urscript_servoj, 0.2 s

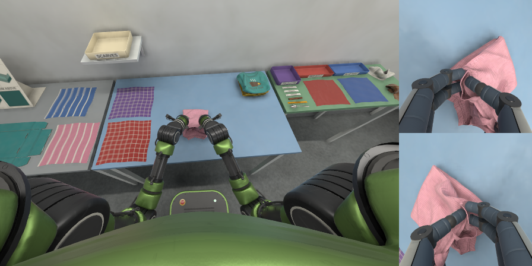R joints -24 -8 121 -3 -50 166, 525 -58 842, 45 -3 -89, -75 -55 -36, 0, tips 0 -7 143, 12 8 145, -12 9 145. L joints -20 -8 121 6 -50 157, 529 72 842, 45 0 -89, 73 -58 37, 0, tips 0 7 142, 12 -9 145, -12 -9 145. Torso joints 552. Base. Camera 97 -3 1539, 48 -2 -88, -4 -100 0
servoj([-0.4232, -0.1311, 2.1036, -0.0525, -0.8703, 2.8894]) # right
rq_move(255) # right
set_thumb([0.000, -0.007, 0.143]) # right
set_index([0.012, 0.008, 0.145]) # right
set_middle([-0.012, 0.009, 0.145]) # right
servoj([-0.3493, -0.1409, 2.1108, 0.0963, -0.8652, 2.7462]) # left
rq_move(255) # left
set_thumb([0.000, 0.007, 0.142]) # left
set_index([0.012, -0.009, 0.145]) # left
set_middle([-0.012, -0.009, 0.145]) # left
set_torso([0.552])
set_base([0.000, 0.000, 0.0000])

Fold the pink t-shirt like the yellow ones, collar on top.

servoj([-0.4486, -0.1997, 2.0822, -0.0910, -0.7509, 2.9153]) # right
set_thumb([0.000, 0.006, 0.137]) # right
set_index([0.012, -0.003, 0.140]) # right
set_middle([-0.012, -0.003, 0.140]) # right
servoj([-0.3664, -0.2105, 2.0909, 0.0850, -0.7428, 2.7425]) # left
set_thumb([0.000, -0.004, 0.137]) # left
set_index([0.012, 0.001, 0.141]) # left
set_middle([-0.012, -0.001, 0.141]) # left
set_base([0.000, 0.000, 0.0001])
